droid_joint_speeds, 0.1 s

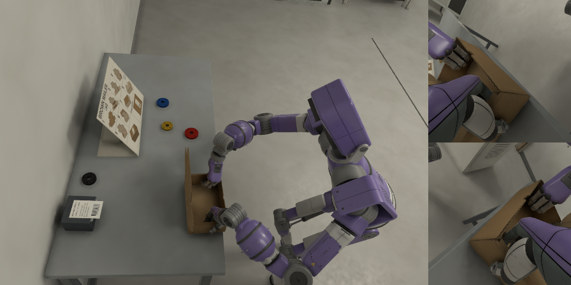R joints 75 32 -46 98 60 -80 -62, 553 -105 818, 41 -21 -89, -12 95 -28, 4, tips 18 38 123, 23 58 123, 4 56 123, -12 54 121. L joints 74 37 -46 103 58 -79 -54, 540 129 815, 38 27 -89, 0 96 29, 4, tips 16 -38 123, 21 -58 125, 4 -56 124, -13 -52 121. Torso joints 374. Base. Camera 684 690 2054, -11 -63 -77, -99 4 11

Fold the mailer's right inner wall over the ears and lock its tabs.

[0.10, -0.12, -0.02, -0.24, -0.10, 0.03, 0.05, 1.00, 0.000, 0.000, 0.000, 0.000, 0.000, 0.000, 0.000, 0.000, 0.000, 0.000, 0.000, 0.000, 0.18, -0.16, -0.02, -0.46, 0.13, 0.06, -0.42, 1.00, 0.006, -0.008, -0.010, 0.000, 0.000, 0.000, 0.000, 0.000, 0.000, 0.000, 0.000, 0.000, 0.000, 0.000, 0.000, 0.00]
